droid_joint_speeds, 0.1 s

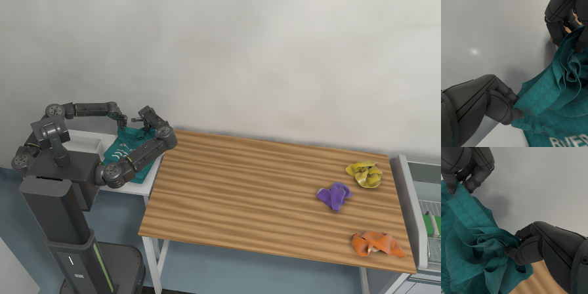R joints 102 43 -111 88 82 -56 38, 619 -209 132, -19 -4 -98, 96 18 -19, 0, tips 22 38 102, 23 51 107, 4 45 105, -11 41 103, -23 42 92. L joints 102 2 -114 66 86 -60 62, 624 -55 131, -19 2 -98, -98 10 19, 4, tips 11 -23 105, 18 -41 105, 4 -40 106, -11 -38 102, -23 -40 92. Torso joints 689. Base. Camera -909 -776 1651, 69 6 -72, 12 -99 3

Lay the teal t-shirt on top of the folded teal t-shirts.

[-0.14, -0.13, 0.03, -0.28, 0.15, 0.01, -0.17, 1.00, 0.000, 0.000, 0.000, 0.000, 0.000, 0.000, 0.000, 0.000, 0.000, 0.000, 0.000, 0.000, 0.000, 0.000, 0.000, -0.26, -0.05, 0.19, -0.27, -0.21, -0.05, -0.15, 1.00, 0.000, 0.000, 0.000, 0.000, 0.000, 0.000, 0.000, 0.000, 0.000, 0.000, 0.000, 0.000, 0.000, 0.000, 0.000, -0.006, 0.000, 0.000, 0.00]
